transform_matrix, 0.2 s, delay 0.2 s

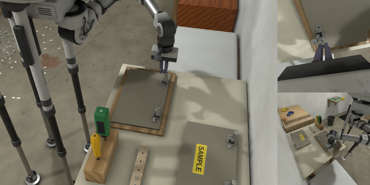R 626 44 66, 0 0 -100, -100 -1 0, 8. Base. Camera 757 -1049 999, -16 70 -70, 98 22 0
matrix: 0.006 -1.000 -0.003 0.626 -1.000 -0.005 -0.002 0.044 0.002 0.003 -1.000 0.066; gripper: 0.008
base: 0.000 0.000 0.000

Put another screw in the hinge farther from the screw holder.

matrix: 0.006 -1.000 -0.001 0.631 -1.000 -0.006 0.001 0.042 -0.001 0.001 -1.000 0.059; gripper: 0.000
